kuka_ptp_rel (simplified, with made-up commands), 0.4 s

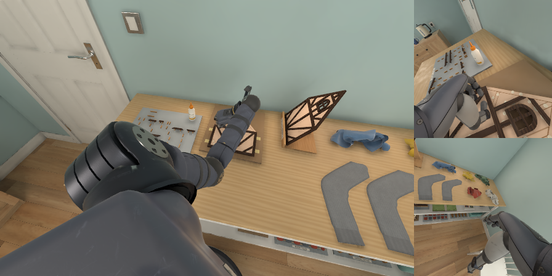R joints 70 122 -48 121 109 -69 6, 325 -487 409, 0 0 -100, 100 0 0, 96, tips 15 -12 123, 21 106 124, 4 106 125, -13 107 122, -28 104 102. L joints 30 7 21 75 -43 -103 104, 513 502 47, 20 13 -97, 66 -75 4, 5, tips 18 -33 106, 18 -62 108, 6 -44 74, -10 -41 66, -21 -39 59. Torso joints 746. Base. Head 55 50. Camera 95 63 653, 37 52 -77, 82 -58 0

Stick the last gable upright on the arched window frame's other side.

R: PTP_REL {A1 -0.03, A2 -0.07, A3 -0.03, A4 -0.09, A5 -0.02, A6 0.00, A7 -0.04}
L: PTP_REL {A1 -17.87, A2 3.35, A3 6.96, A4 26.88, A5 17.00, A6 -4.53, A7 -26.94}
